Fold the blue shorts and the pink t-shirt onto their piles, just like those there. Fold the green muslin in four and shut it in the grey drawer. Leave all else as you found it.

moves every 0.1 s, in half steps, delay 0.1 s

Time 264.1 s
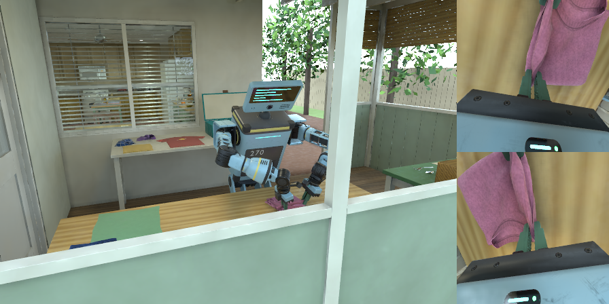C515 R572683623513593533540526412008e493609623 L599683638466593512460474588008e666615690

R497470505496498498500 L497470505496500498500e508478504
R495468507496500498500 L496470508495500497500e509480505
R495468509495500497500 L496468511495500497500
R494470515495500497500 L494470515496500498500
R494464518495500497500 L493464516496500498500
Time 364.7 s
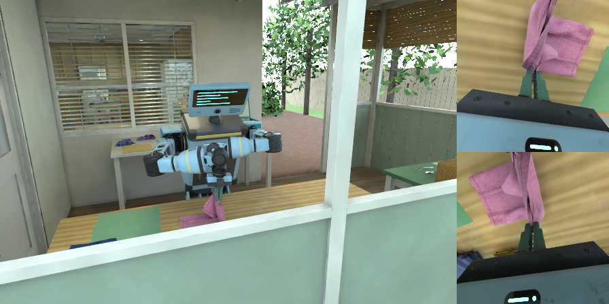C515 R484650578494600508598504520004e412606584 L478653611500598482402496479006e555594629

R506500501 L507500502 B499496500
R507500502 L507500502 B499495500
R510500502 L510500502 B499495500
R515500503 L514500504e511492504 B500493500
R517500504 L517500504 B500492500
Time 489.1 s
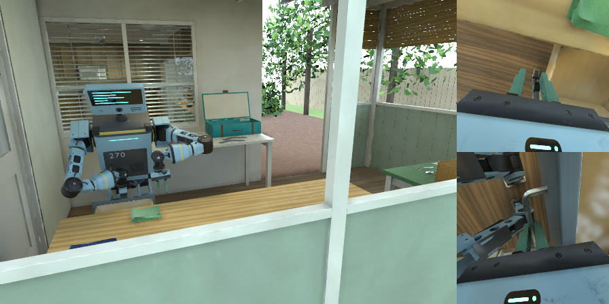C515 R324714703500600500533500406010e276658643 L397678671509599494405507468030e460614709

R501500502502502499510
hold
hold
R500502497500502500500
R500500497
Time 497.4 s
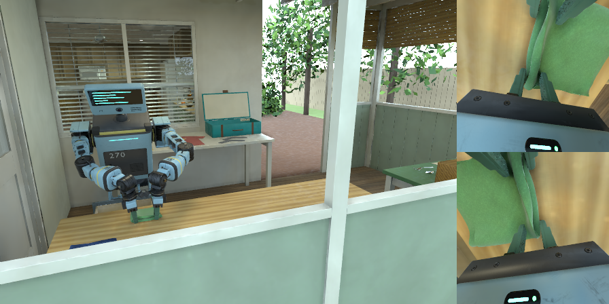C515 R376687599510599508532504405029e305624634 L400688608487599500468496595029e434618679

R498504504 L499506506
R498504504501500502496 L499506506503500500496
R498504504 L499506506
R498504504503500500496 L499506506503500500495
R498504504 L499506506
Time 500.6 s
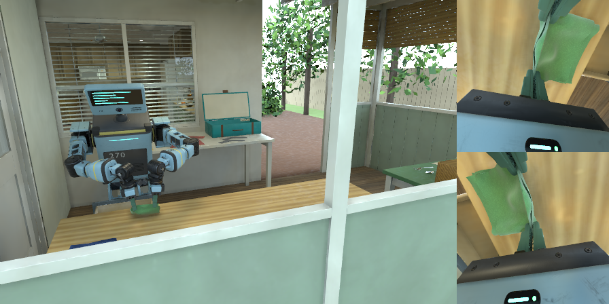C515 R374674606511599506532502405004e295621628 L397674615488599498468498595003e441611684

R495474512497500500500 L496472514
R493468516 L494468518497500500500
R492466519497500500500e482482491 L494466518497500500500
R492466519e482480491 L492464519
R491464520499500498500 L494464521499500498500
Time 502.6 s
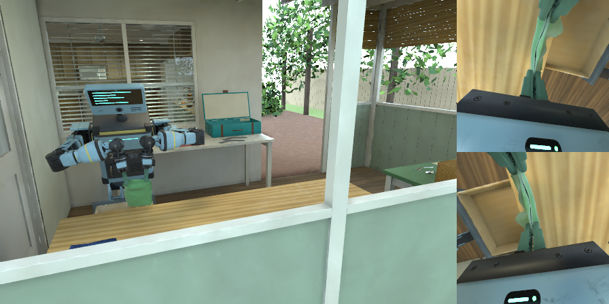C515 R357648629515599493532489406004e274611622 L380648639492599485468512594003e448597691

R461496519497500500500 L462498520496500498500
R463498518497500500500 L464500519
R463500518497500500500 L464502519497500500500
R461504519497500500500 L463504518497500500500
R460510520e464500501 L461510519497500500500
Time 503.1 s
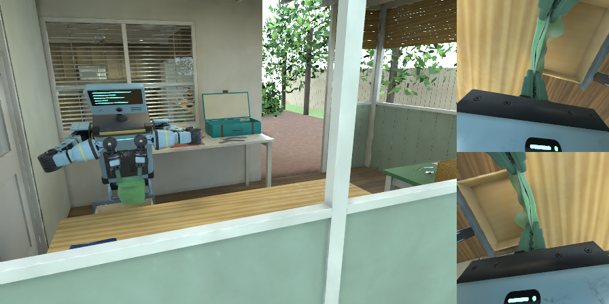C515 R346647635517598490532485406004e265612622 L369648644493598482468515594003e444596686

R460516520498500501500 L461514522
R463518518497500500500 L464518519499500498500
R466520515 L467520514499500498500
R473522512 L474522509497500500500
R481522505498500501500 L481524508
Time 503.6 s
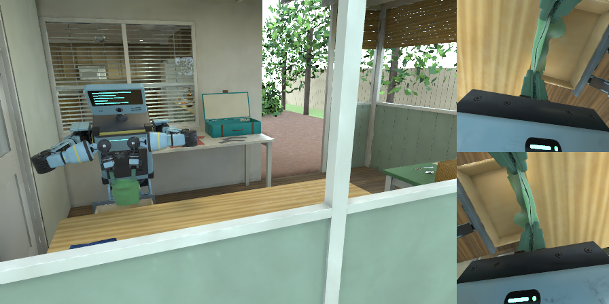C515 R337653639517598488531483407004e255614623 L360653648494598480468517593003e438598681

R487526503497500500500 L487526503497500500500e488506492
R492532499 L492532499
R493538498499500498500 L493538498499500498500
R494544499 L496544498499500498500
R494546499497500500500 L496546498497500500500
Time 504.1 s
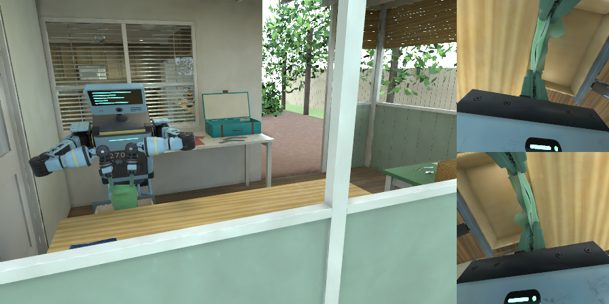C515 R334662639518598487531482407004e251620625 L357663648495598479468519593003e435603679

R496546498 L496546498497500500500
R496544498497500500500 L496544498
R496540498 L499542498497500500500
R497532500 L499534498
R498524501 L499524498
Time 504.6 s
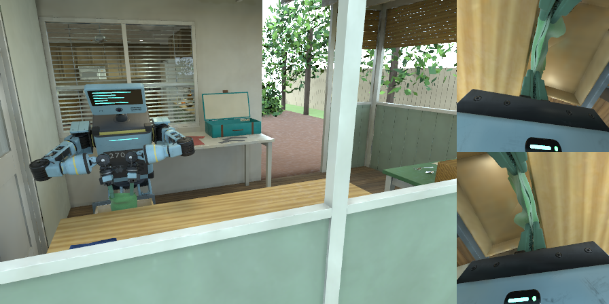C515 R333674639518597485531480407004e249626627 L356674648495597476468521593003e434610678

R500514500499500498500 L500512500
hold
hold
hold
L500500500
hold
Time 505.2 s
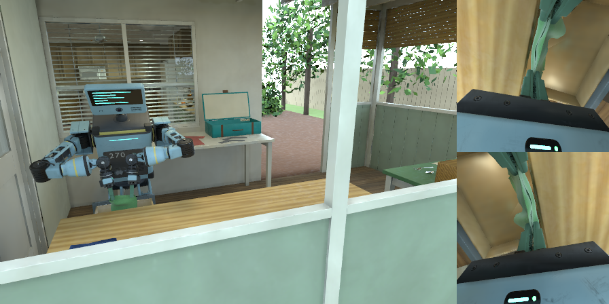C515 R333676639518597484531479407004e249627628 L356676648495597476468521593003e434611678

R499498498
hold
hold
hold
hold
hold
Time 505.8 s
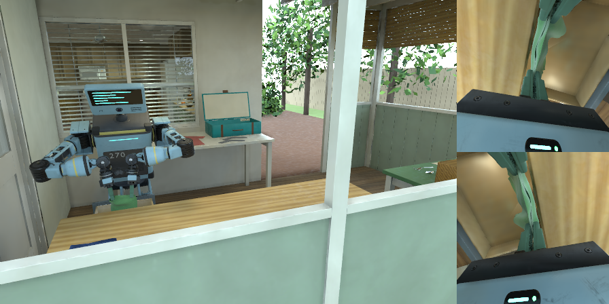C515 R333675639518597484531479407004e249627628 L356676648495597476468521593003e434611678

R498500507503500500500 L498500510503500500500
R496502517505500503500 L494502518506500501500
R492502525507500502500 L493502524507500502500e499496498
R490502529508500504500 L492502528507500502500
R488500533509500505500 L490500532508500504500
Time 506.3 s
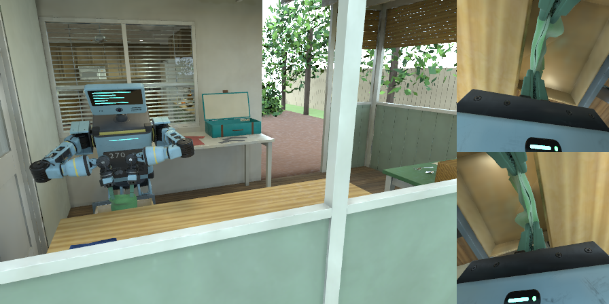C515 R331676643516598489532484406004e249628628 L355676653494598481468516593003e434611678

R486500537511500504500 L486502537511500504500
R486502537511500504500e496500501 L488502539513500503500
R486504537511500504500e498500501 L488502539511500504500
R486502537511500504500 L488504539511500504500
R486502537511500504500 L488504536510500502500
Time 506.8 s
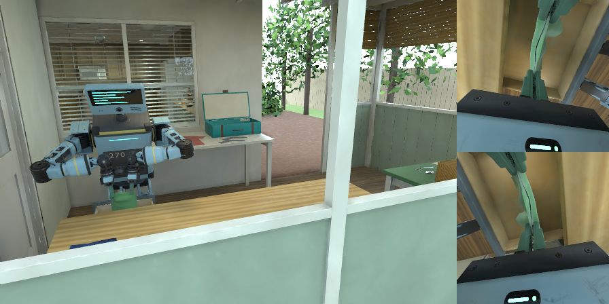C515 R328676654513599499532495405004e249628628 L351677663490599491468505594003e433613678

R488502533508500504500 L488502533510500502500
R488504530507500502500 L490504532508500504500
R492504525506500501500 L492504525
R494504521504500502500 L495506519503500500500
R494508515 L496510517
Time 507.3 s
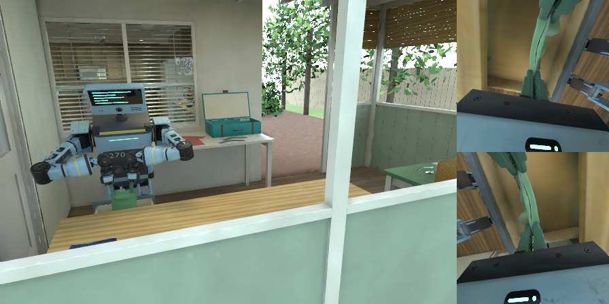C515 R325677661511599505532502405004e249631629 L348678671488599497468499595003e432616678

R496514511 L495514512
R495520509 L496518508
R496524511 L496522508
R498526507 L498526507
R500526503 L499528506
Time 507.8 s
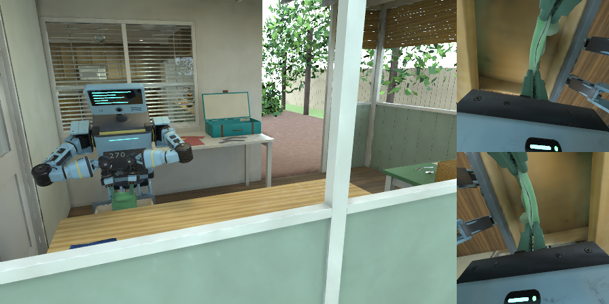C515 R324683664511599506532502405004e248634631 L347683674488599497468499595003e431620678

R500526500499500498500 L500526500
R500526497 L502526496497500500500
R502524493496500498500 L502526493496500498500
R504526492493500498500 L504526492493500498500
R504526489490500498500 L505526491492500496500e496506498
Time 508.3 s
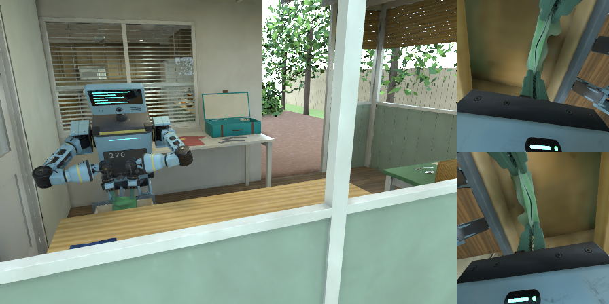C515 R325690663512599502532498405004e247638633 L348691672489599494468502595003e430624679

R504526489489500496500 L504526489490500498500
R504526489491500495500 L504526486489500496500
R505526488492500496500 L505526488489500496500
R506526485490500498500 L507526486489500496500
R507526484489500496500 L507526484489500496500
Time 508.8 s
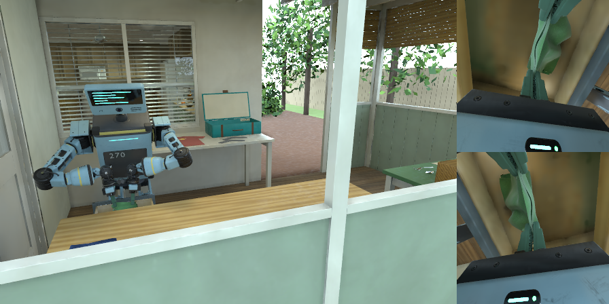C515 R326698659515599493532489406004e246641634 L349698669492598485468512594003e429627679

R506528482488500495500e500506503 L506528482489500496500
R506526479486500496500e500506503 L508528481486500496500
R506526479486500496500e501510507 L506526479486500496500
R509524482488500495500e501510507 L508522481489500496500
R506520485492500496500 L506518485490500498500
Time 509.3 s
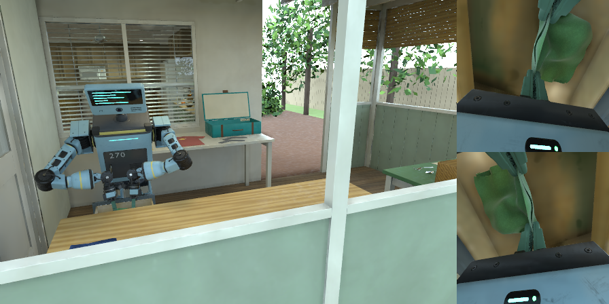C515 R328705654519596481532476408004e246643636 L351705664496596474469524592003e428631680

R504514489493500498500 L504514489492500496500
R502506496 L502508493
hold
hold
hold
R500492503503500500500 L499492506501500502500
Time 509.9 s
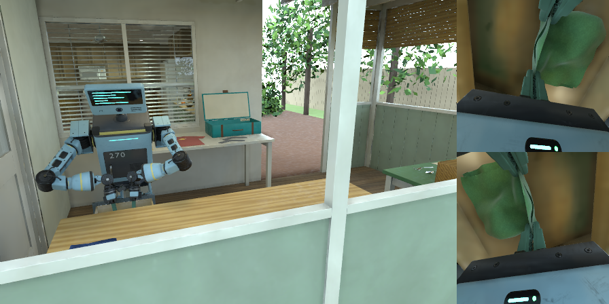C515 R328707653520596479531473409004e247644636 L352707662498595470469528591003e427632680

R499484508504500502500 L499482511505500503500
R497476513507500502500 L499476514508500504500
R497472515511500504500 L499472514510500502500
R496470517511500504500 L498470517511500504500
R497468518511500504500 L497468518513500503500e506476495
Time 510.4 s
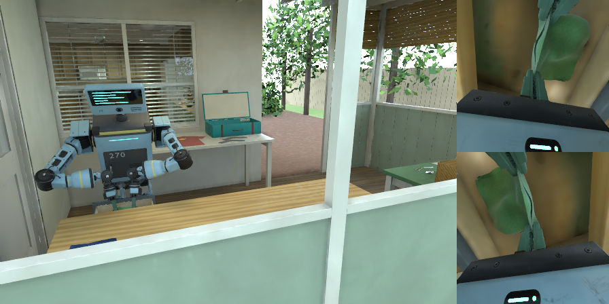C515 R328700656518597486532481407004e247642635 L351701666494597478468520593003e430629680

R497466518512500505500 L497466518513500503500e505474493
R495466519512500505500 L495464519511500504500
R496466517511500504500 L497468518511500504500
R496468514511500504500 L497468515511500504500
R496472514511500504500 L496470514511500504500
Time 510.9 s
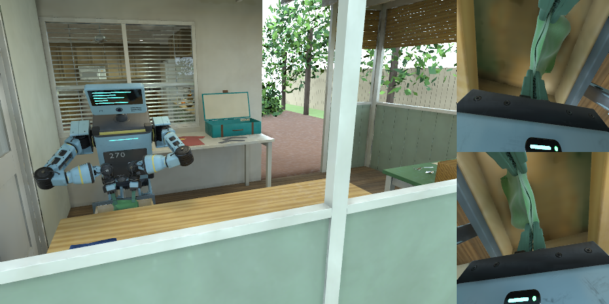C515 R327691661514599497532492406004e248638632 L350691671491599488468508594003e431623679

R495472512511500504500 L495472512511500504500
R495472512511500504500 L495472512511500504500
R495472512509500505500 L496472514511500504500
R495472512509500505500 L497472513511500504500
R496474511510500502500 L496474511510500502500
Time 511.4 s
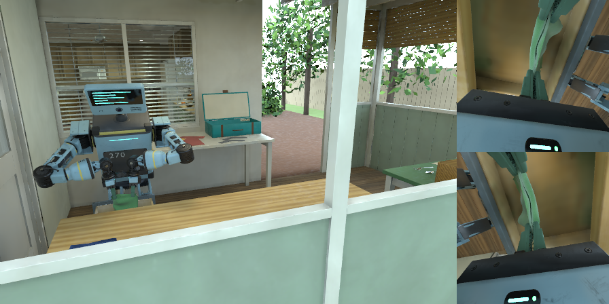C515 R325683665510599507532503405004e250635631 L349683674487599498468497595003e433620679

R495476509510500502500 L496476511510500502500
R496478508508500504500 L496478508510500502500
R498482507505500503500 L498482507507500502500
R497488505504500502500 L499488506504500502500
L500494503503500500500
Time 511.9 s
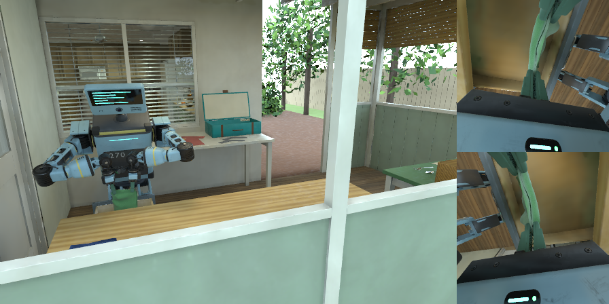C515 R325677667508599513532510406004e250633630 L348678677485599505468490594003e433618679

R500498500
hold
hold
hold
hold
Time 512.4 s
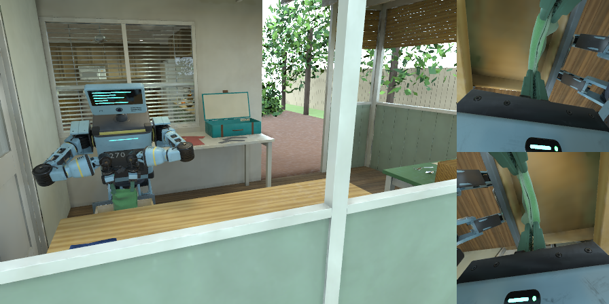C515 R325677667508599513532510406004e250633630 L348678677485599506468490594003e433617679

hold
hold
hold
hold
R501506494 L502504496
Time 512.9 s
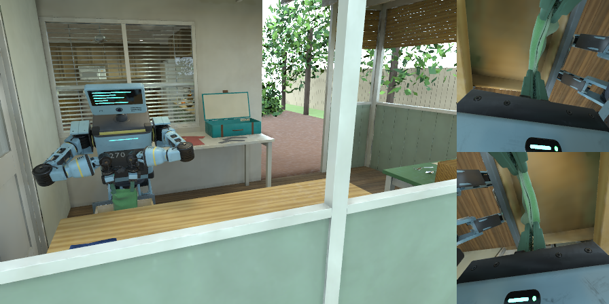C515 R325677667508599513532510406004e250633630 L348678677485599506468490594003e433617679

R502512490 L504512492497500500500
R503518487497500500500 L503518487496500498500
R503520485494500499500 L504520486496500498500
R503520485493500498500 L504520483496500498500
R504518483495500497500 L506518482493500498500
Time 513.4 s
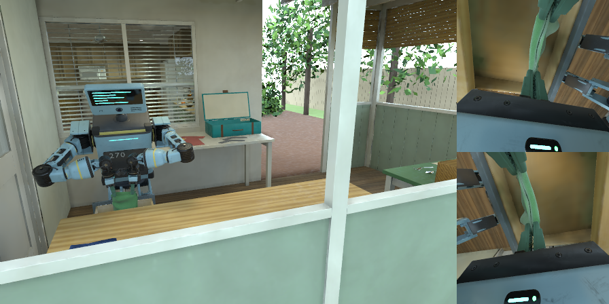C515 R326682664509599510532507406004e249635631 L349682673486599503468493594003e433619680

R505516481495500497500 L505516481493500498500e499498498
R506514479493500498500 L506514479493500498500
R505512478490500498500 L505512478492500496500
R507512476490500498500e497494497 L507512476489500496500
R507512476490500498500 L507510476489500496500
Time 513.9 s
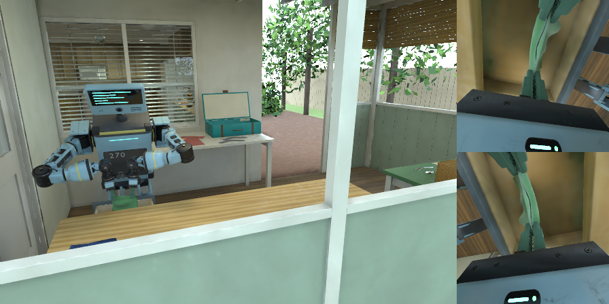C515 R327686658512599503532499405004e248635631 L350686667489599495468501595003e433620679

R507510476489500496500 L508510475490500498500
R507512476489500496500 L507512476489500496500
R508512478489500496500 L508514478489500496500
R508514481489500496500 L508514481489500496500
R508514481489500496500 L508514481489500496500
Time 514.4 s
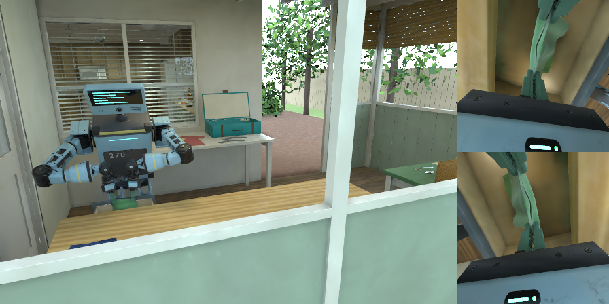C515 R329689651515599493532488406004e248635631 L352690661492599485468512594003e432620679

R506516482488500495500 L506516482489500496500
R506516482488500495500 L506516482486500496500
R507518484489500496500 L507518484486500496500
R507518484489500496500 L506518485489500496500
R504518486488500495500 L506518485489500496500
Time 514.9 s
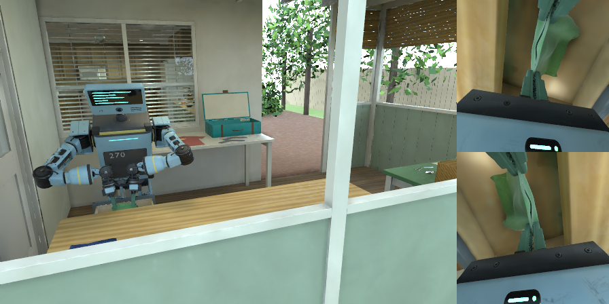C515 R331694647519597482532477408004e248638632 L354694656496596474469524592003e431623679

R503518487486500496500 L504518486486500496500
R504520489487502497500 L504520489486500496500e493508498
R505522491489502496500 L505524491489500496500
R504524492489500496500 L504524489489500496500
R502526490488500495500 L504526492489500496500
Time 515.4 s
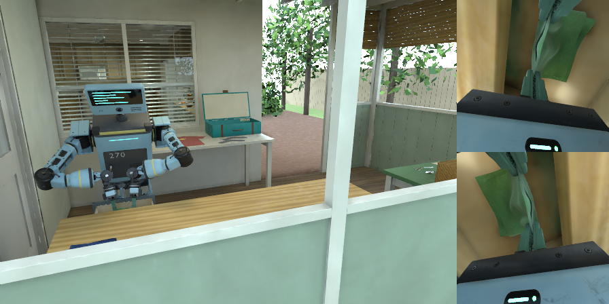C515 R332700644522593471530465411004e247641634 L355700653500593463470535589003e429626679

R504526492489500496500 L502524493489500496500
R502524493490500498500 L503524495489500496500
R502518496492500496500 L503518495490500498500
R502514496495500497500 L502514496493500498500
L500508497
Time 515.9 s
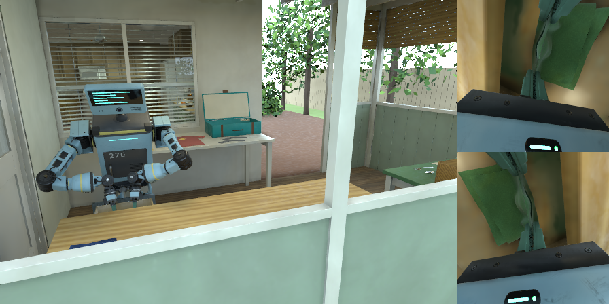C515 R333706642525590463529457415004e247645637 L356706651502589455471544585003e428631680

R500502500
hold
hold
R501498494497500500506 L502498496499498498510
R502496490496500501515 L504496492497498497516
R504496489496502501500 L502494490497500497500
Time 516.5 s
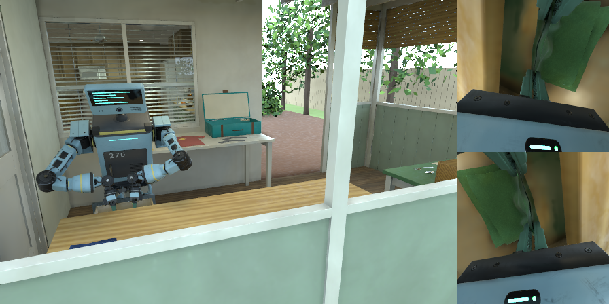C515 R333706641525589462529455415019e247645637 L356706650504589454471545584018e427631680

R504496489494502499500 L502494490496500498500
R504498492494500499500e506496495 L502498493495498497500
R503500495494500499500 L502502496495500497500
R502502493493500498500 L502502496493500498500
R502504493492500496500 L504502492490500498500
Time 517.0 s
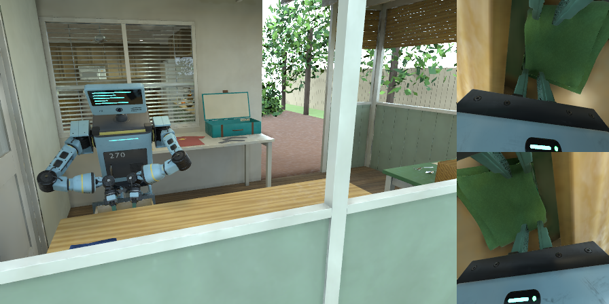C515 R334705638526587457528451418019e249645636 L357706648506586450472550582019e426631679

R504504489488500495500 L504504489489500496500e492502496
R506504485486500496500 L506504485486500496500
R506504485486500496500 L504504483486500496500
R505502488488500495500 L504504486488500495500
R504502492489500496500 L504502492489500496500
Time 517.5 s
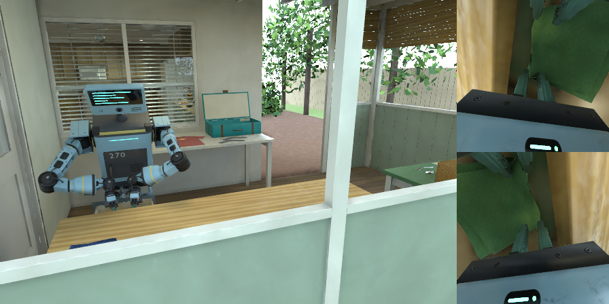C515 R335706635529580447526440424019e249647637 L358707644510579440474560576019e424633679

R502502493493500498500 L503502495493500498500
L502502496
R500500497
hold
hold
hold
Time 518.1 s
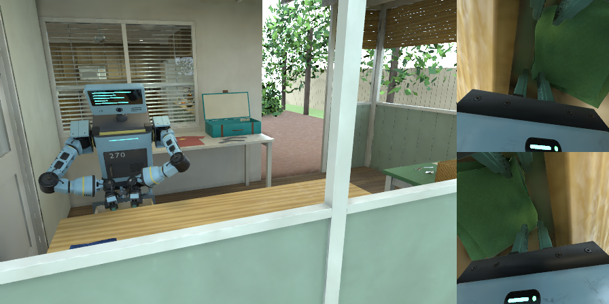C515 R335707634530578445525438426019e249647638 L359707644510577437475563574019e424633679

R496492508503500500500 L498492510503500500503
R494482515507500502500 L496482517507500502500
R494474521508500504500 L492476522508500504500
R493470526511500504500 L490472526511500504500
R490468529512500505500 L490470529514500504500e506480495
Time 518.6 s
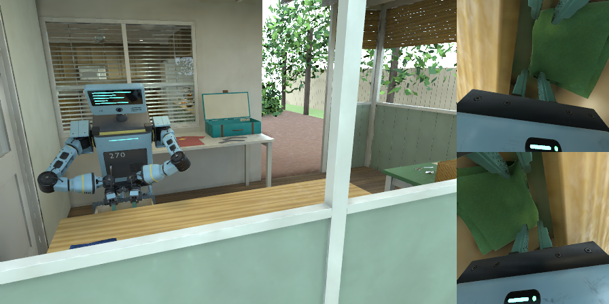C515 R334701638528582450526443422019e248646637 L357702648508581443474557578022e426631679

R488468530512500505500 L488468530514500504503e505478493
R488470530514500504500 L491468530514500504500e505482496
R492474528514500504500 L493470526514500504505e509482498
R493476526514500507500 L499470524514500504500
R493478524514500507500 L503470523512500505505
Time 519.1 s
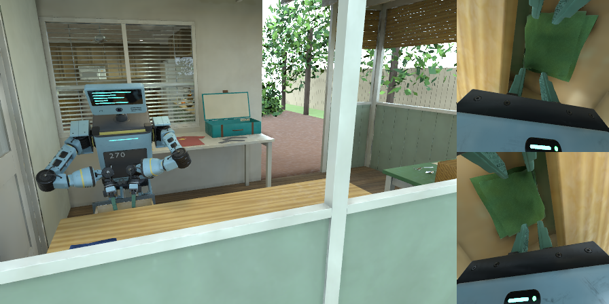C515 R331693647524589461529455416019e249643635 L355693656505589454471546584030e428626678

R495480522512500505500e510488490 L510470525512500505500
R496480524512500505500 L517470527514500504505
R498480523514502507500 L524470529514500504500
R498482523514502507500 L530470530514500504505
R496486524514500507500 L534472529514500504500
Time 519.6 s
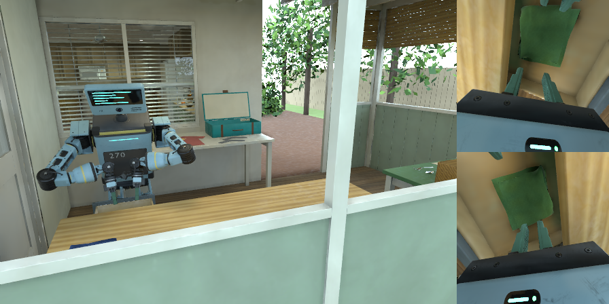C515 R330688653519594472530467411019e252641633 L360685664500594465470533589045e437620682

R496488524514500507500 L536476528511500504505
R497490525514500507500 L537478524510500502500
R497494528514500507500 L541482521510500502505
R497498531514502507500 L544484519510500502500e547472542
R497502534514502507500 L548486518508500504505e545472549
